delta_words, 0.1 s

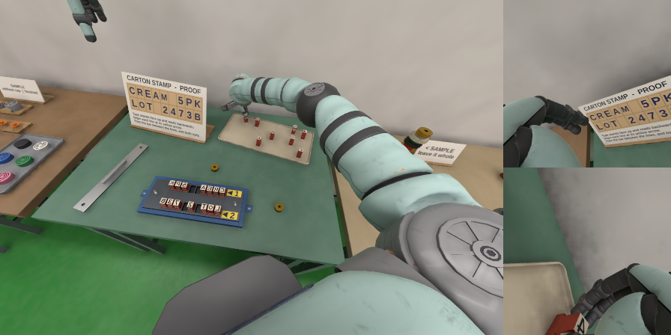R -2 468 635, 24 97 4, -16 0 99, 13, tips 13 26 104, 20 51 105, 5 52 105. L -245 91 339, 0 100 0, 39 0 -92, 81, tips 13 10 103, 20 -89 104, 5 -89 105. Base. Head -23 47. Camera 505, 4 81 59, 100 -5 0

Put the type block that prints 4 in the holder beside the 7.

R right 0 close 13t502515495i499491497m500492497 Lt500500500i500500500m500500500 B500500500
